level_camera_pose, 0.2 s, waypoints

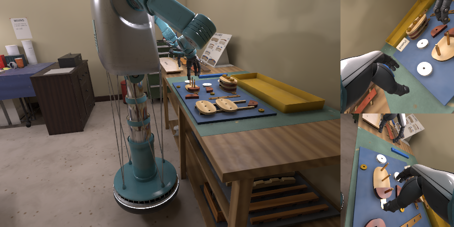R 116 294 1150, 2 100 -1, 54 0 84, 81, tips 15 -1 124, 21 94 125, 5 94 126. L 90 283 1409, 0 100 0, -100 0 4, 63, tips 15 -8 125, 21 -86 126, 4 -86 125. Base. Camera 1266, -2 41 91, 100 5 0
R529574538502600499554500584081t500500500i500500500m500500500 L523571602500600500400500504063t500500500i500500500m500500500 B500500500

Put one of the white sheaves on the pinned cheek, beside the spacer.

R529572535501600499518500598080m500501500 L525577591500600500401500512064
